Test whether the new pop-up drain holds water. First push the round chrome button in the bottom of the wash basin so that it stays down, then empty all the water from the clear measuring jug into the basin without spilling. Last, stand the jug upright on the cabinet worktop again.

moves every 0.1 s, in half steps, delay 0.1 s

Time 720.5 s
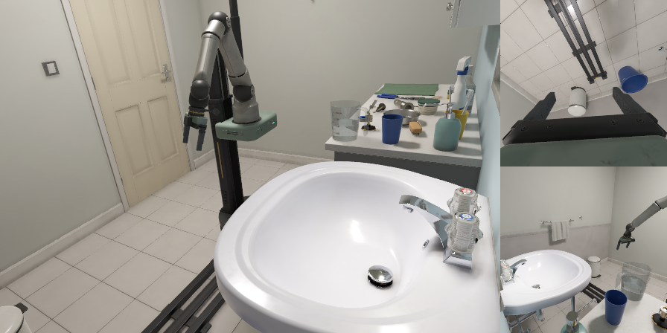C524 R427607562472595484560504420110e465493637

hold
B500498501
B500493502
B500487504
B500480506
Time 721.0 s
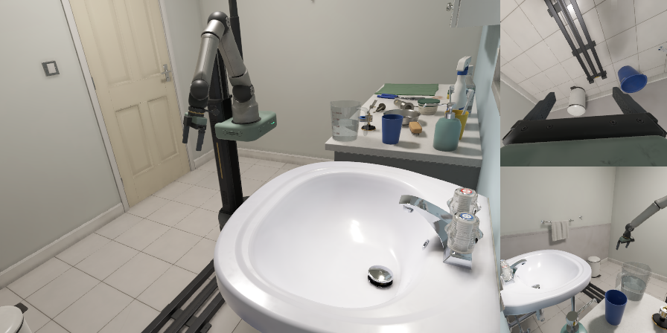C524 R427607560472595484561504421110e465493636

B500474509
B499467511
B499462513
B499456514
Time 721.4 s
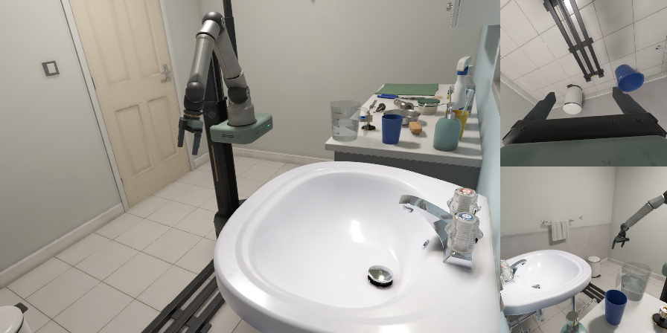C524 R424607548472595483563504422110e460493626

B498451516
B497447518
B496443519
B496439520
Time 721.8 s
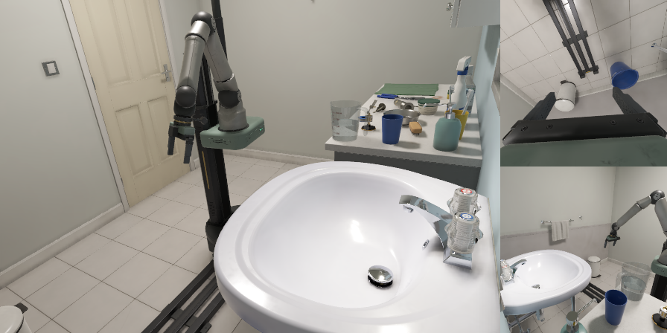C524 R419607527473595482567504426110e451493608

B494435521
B492433522
B491431523
B490431523
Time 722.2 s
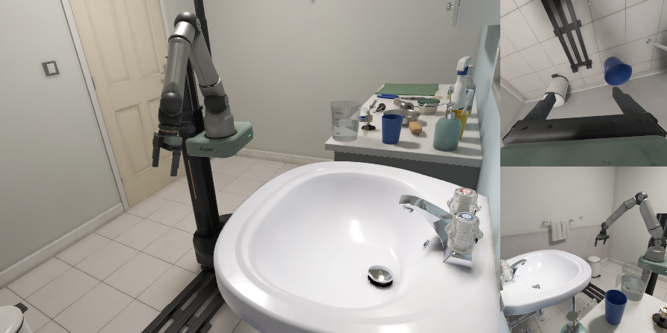C524 R412607500475595480571504430110e439493583

B489430523
B487430523
B486430523
B485432523
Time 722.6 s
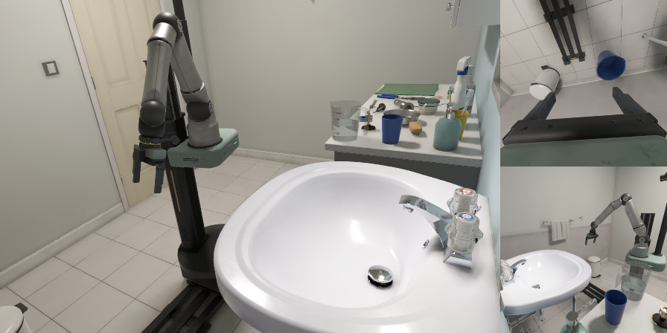C524 R404607471476595478576504436110e426493556

B484435522
B484437521
B484440520
B484444519
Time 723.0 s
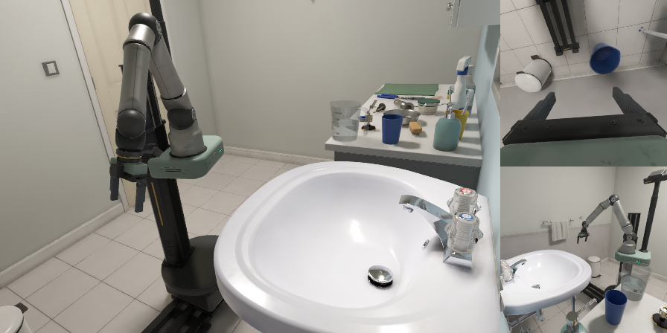C524 R398607445478595477581505441110e414493531

B484449518
B484453517
B486458515
B488463513
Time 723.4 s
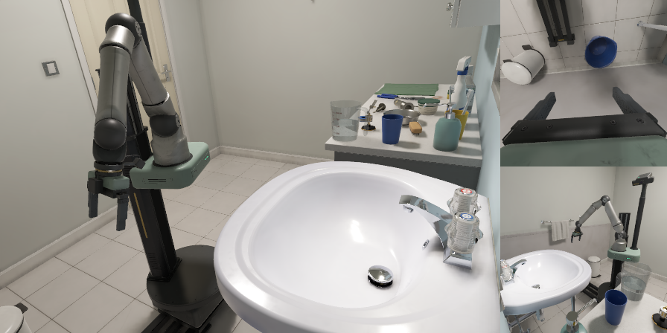C524 R393607425479595476584504445110e404493510

B488469511
B490475509
B493481507
B495487504
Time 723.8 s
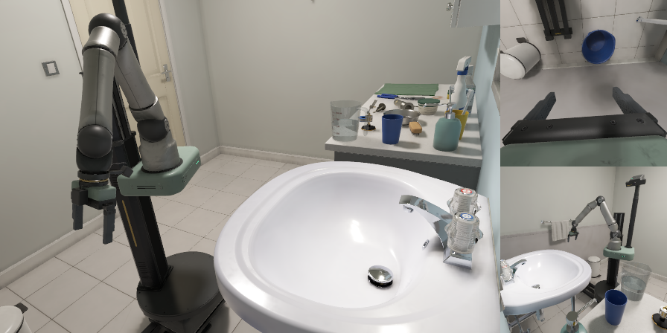C524 R390607413480595475585504448110e398493497

B497493502
hold
hold
hold
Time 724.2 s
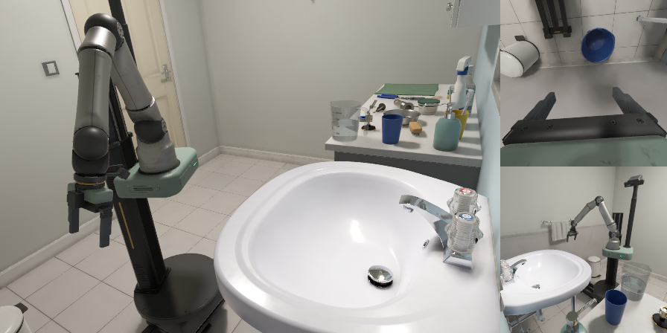C524 R389607410480595475586504449110e396493494

hold
R519498505500506496460
R543494509502514492460
R563490516502522487460
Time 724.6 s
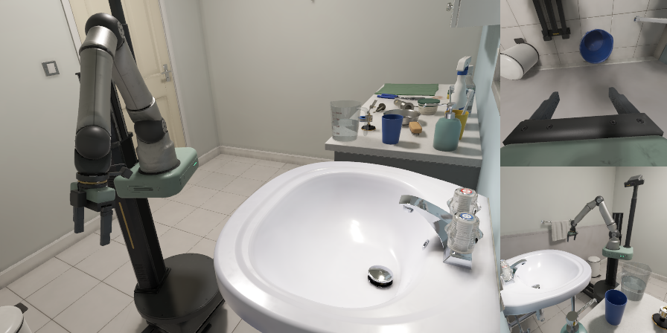C524 R392607411481595475584502446080e397493494

R579490518501528483460
R588488522503530482460
R589488521503532482471
R589488521503532482500
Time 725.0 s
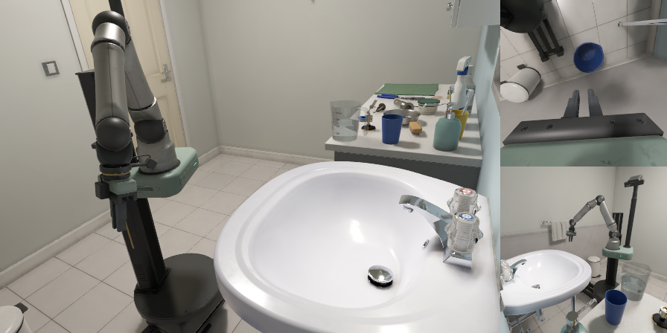C524 R410604415488597480570494429001e401492496

R589488521503530482500
R589488521503530482500
R589488521503532482500
R590486518502532480500
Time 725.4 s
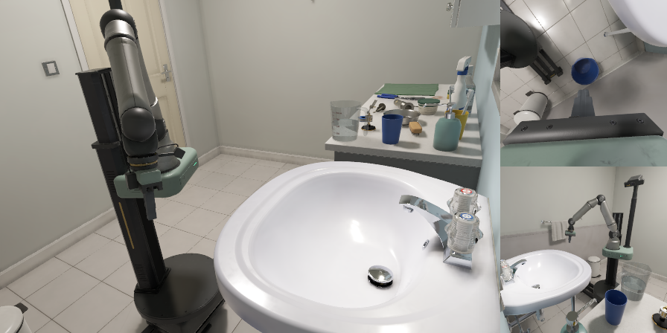C524 R430602420498599484550487414000e405491498

R590486518502530480500
R589488521503530482500
R589488521503530482500
R588486519501530483500
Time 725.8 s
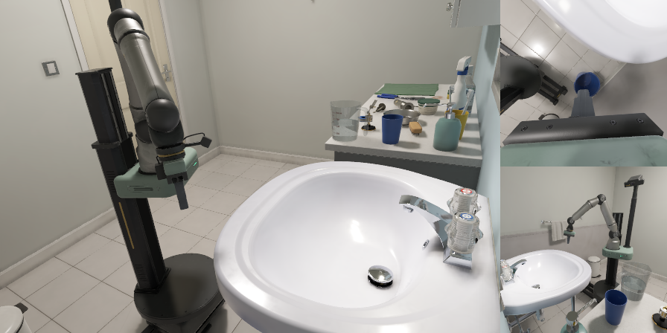C524 R450599424508599485526483405000e410491500

R588486519500530481500
R590488518502530480500
R591490516502530480500
R593494512502530480500
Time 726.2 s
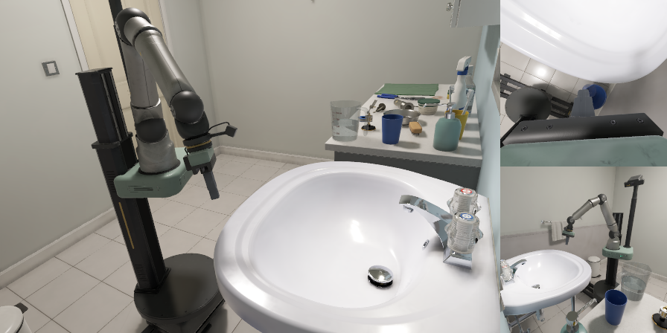C524 R470596428518597483500483402000e415491502

R597498510502530480500
R599506506502530480500
R603512501501530478500
R604518494499528479500
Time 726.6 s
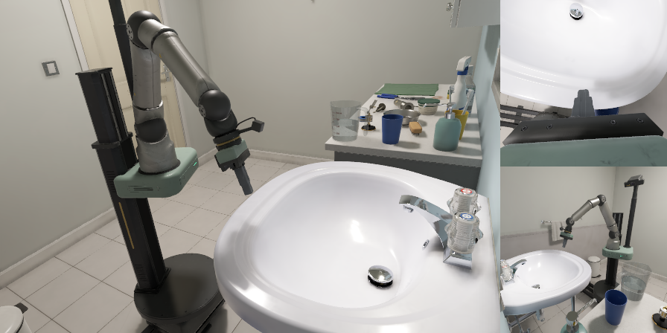C524 R492596430528594479475486404000e423494501

R602524491499526479500
R600532484499524479500
R597538479498522480500
R594544474496520481500
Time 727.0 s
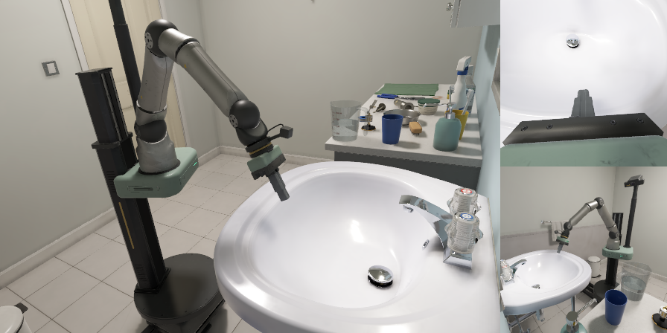C524 R514602427537589472454491411000e436501497

R590548472496518481500
R587552466496516481500
R583556464495514484500
R576556464495512484500
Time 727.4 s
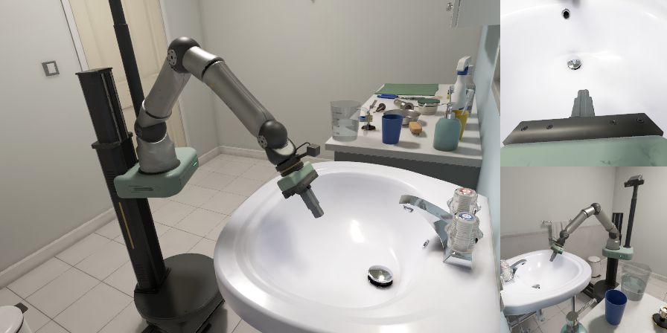C524 R534613420544583465442496419000e450513493

R568552466496510486500
R550540470496506489500
R534526482496504493500
R515512491
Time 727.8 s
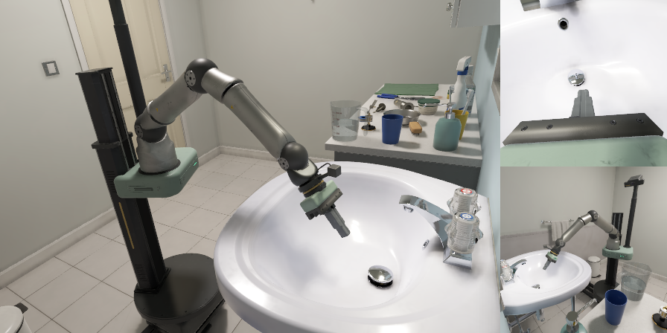C524 R547623414549577460436500423000e461528488

hold
hold
hold
R515512494
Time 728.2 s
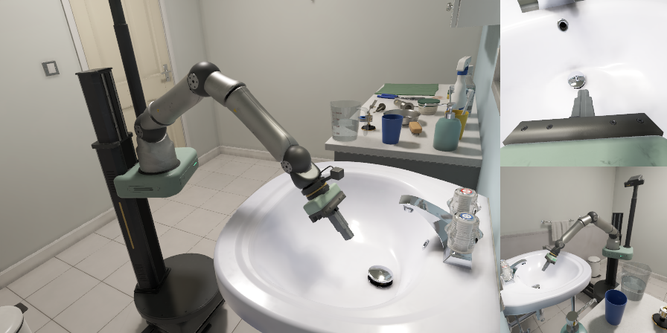C524 R549624413549577459436500423000e463531488

R533524485
R552542478
R562548475
R563552474
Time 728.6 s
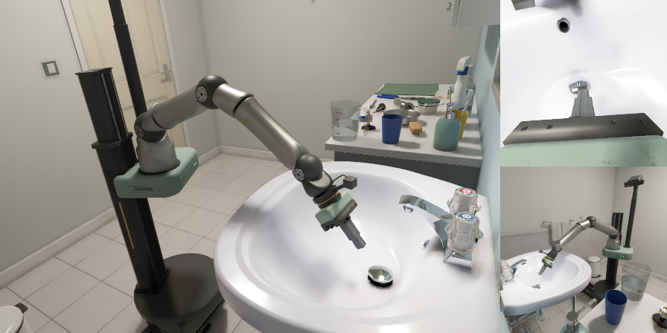C524 R557631409549577459436500423000e467540487

R556550476499500498500
R535550484
R516546492
R507534496
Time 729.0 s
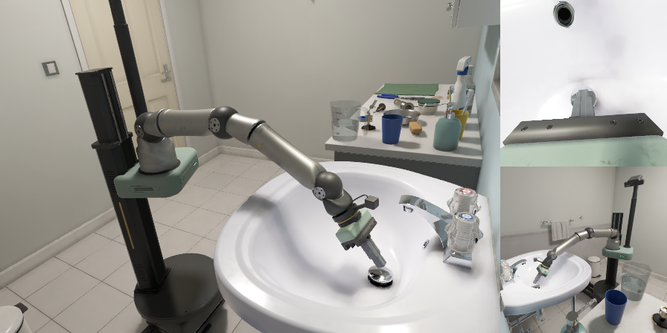C524 R567642405549577459436500423000e473563484

R503528498
R499524498
R499528498
R499532498
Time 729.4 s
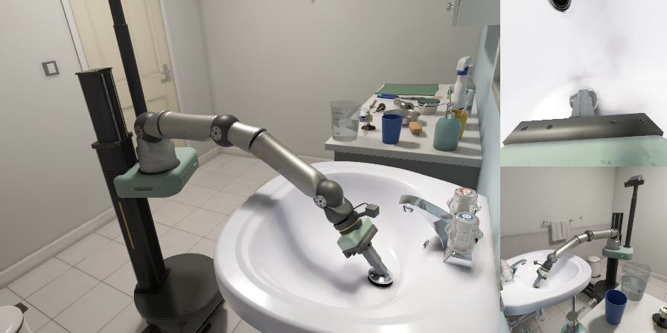C524 R568647405550576459436500423000e474570484

R498532501
R498528501
hold
hold
R497502502
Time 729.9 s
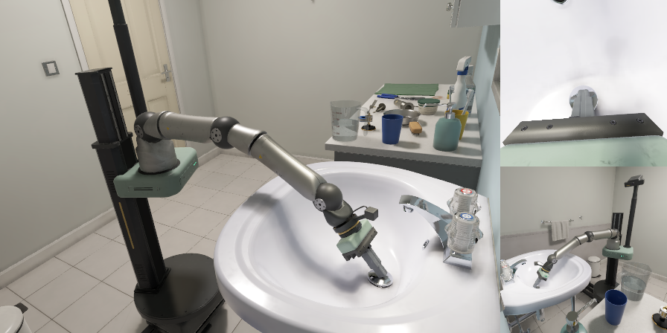C524 R568648405550576458436500423000e474571483

R492474507
R485438518501498502500
R481404530500494500500
R475404548502492499500
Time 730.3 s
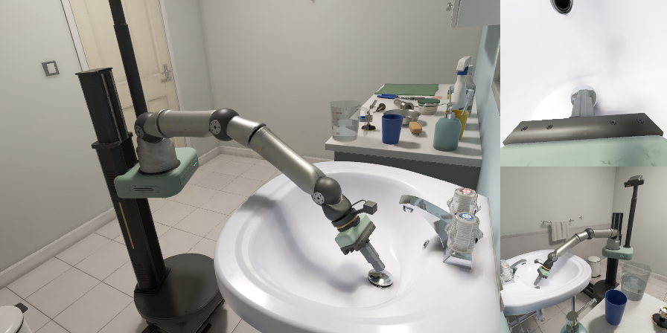C524 R566642406550576459436500423000e473561485

R470414560502488499500
R468416568502486499500
R468416568502486499500
R470418571502486499500
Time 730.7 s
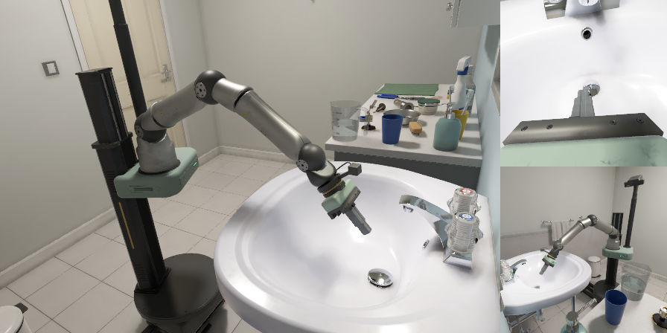C524 R560622419554576463443501418000e465534489

R470422574502486499500
R472424577502486499500
R477428582502486499540
R480434587502486499540
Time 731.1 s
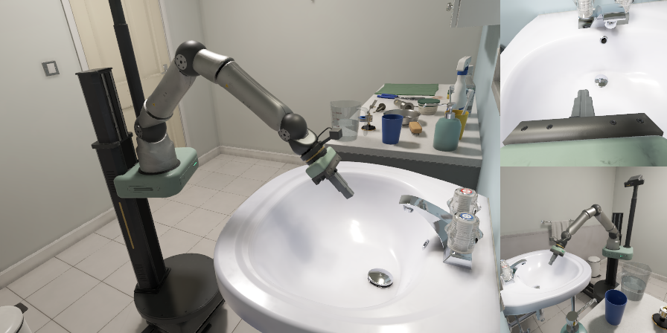C524 R554604435559575470452502412000e454514495

R483440592502484499540
R486446597502484499540
R490450599503486498540
R493454605503486498540
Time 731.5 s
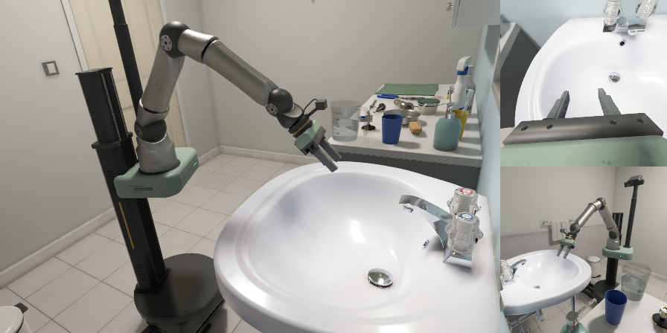C524 R550590455563574477462503407070e443501504

R495460605501484497500
R496462607501484497500
R496464607502486499500
R496464607502486499500
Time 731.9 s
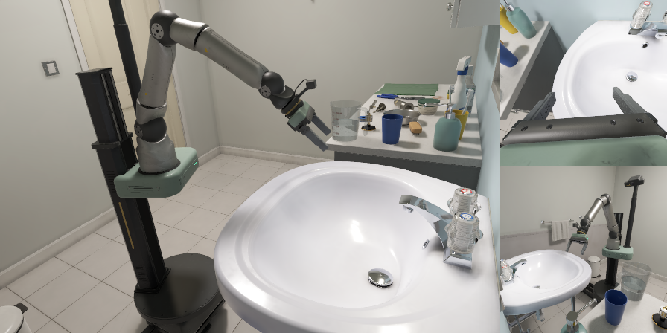C524 R549581478567573485473505404110e435493513

R496464607502484499500
R495464605502484499500
R498466606501486497500
R505470606501486497500
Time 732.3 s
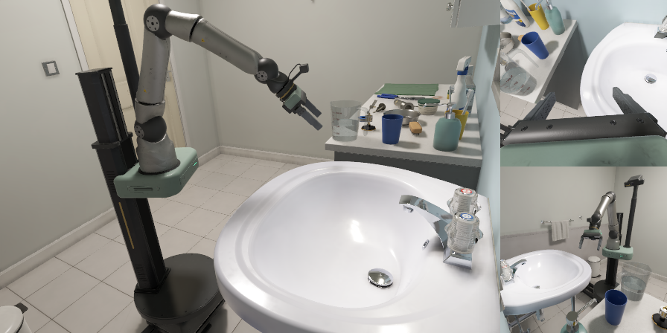C524 R548573502569572493484506401110e429488523

R514474608502486499500
R528482605502488499500
R540490602501488497500
R549498594501490497500
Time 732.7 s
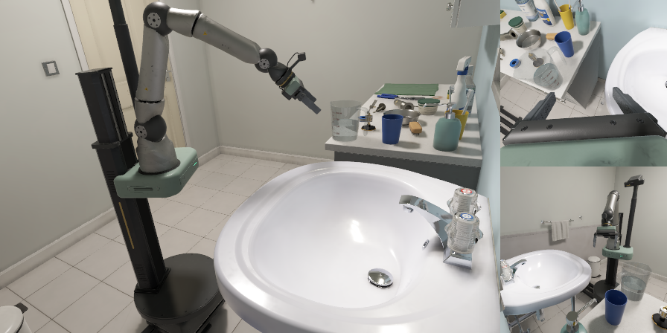C524 R551567526570571501494507400110e428487531

R552504583500492500500
R544506562500494500500
R531506540
R514502520501498497500
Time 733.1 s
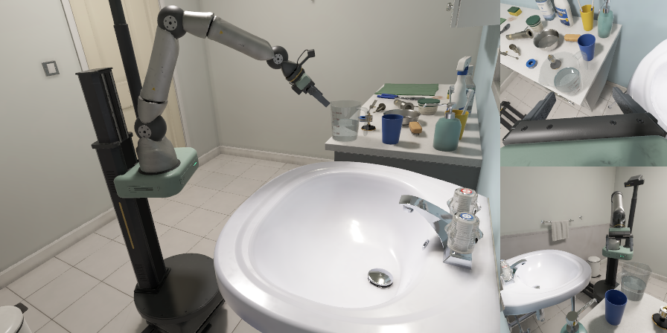C524 R562568544570571505500507400110e437490537

hold
hold
hold
R519504500500500500460
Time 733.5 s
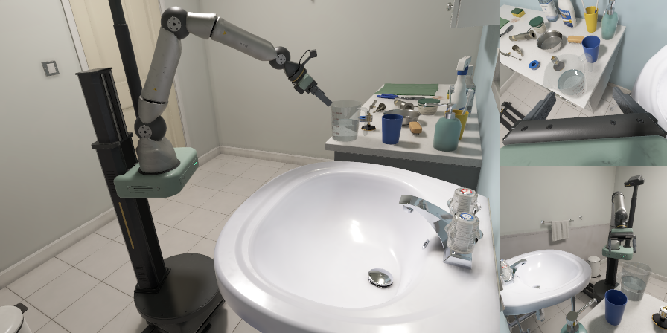C524 R563568546571570506501507400110e439491537

R541510499500500500460
R561518501501500502460
R571522502500502500466
R567528502
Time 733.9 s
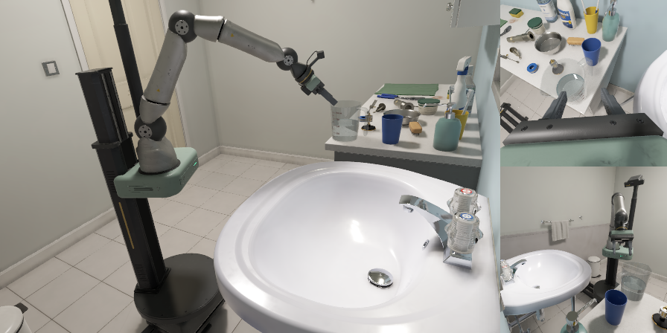C524 R572570546571571506501507400065e446495537

R553534503
R542538500
R535542505
R528536504
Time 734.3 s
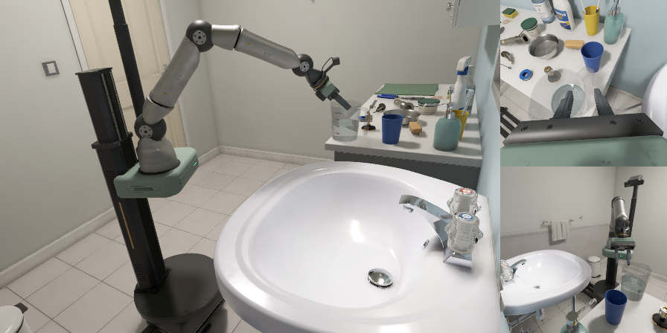C524 R584577546571571505500507400040e458503538

R523528503
R519522500500500500500
R516518500
R509510499
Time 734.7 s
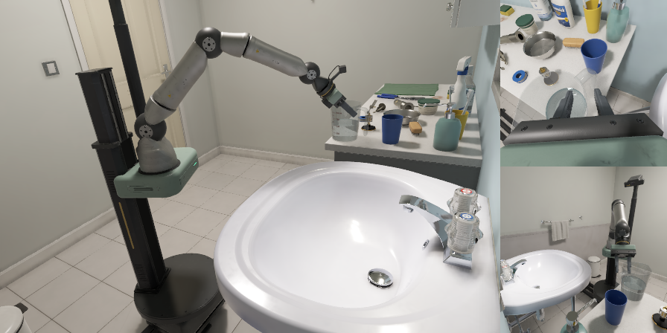C524 R590584547571571505501507400040e464509539

hold
R500500500
R500502500500500500460
hold
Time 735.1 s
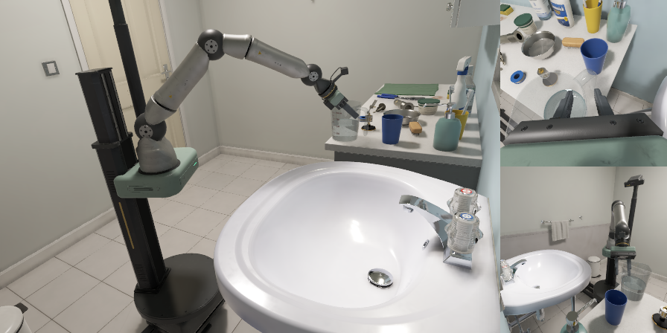C524 R591585547571571505501507400040e465510539

hold
hold
hold
hold
